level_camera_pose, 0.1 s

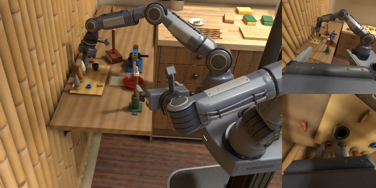R -260 829 1285, -28 95 -14, 45 0 -89, 29. L 71 535 723, -21 33 92, 98 1 22, 110. Base. Camera 860, 2 61 79, 100 -4 0
R435707571472595486545500411029 L518634431479533592598501522110 B500500500

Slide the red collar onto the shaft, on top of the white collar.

R435708571472595486545500411000
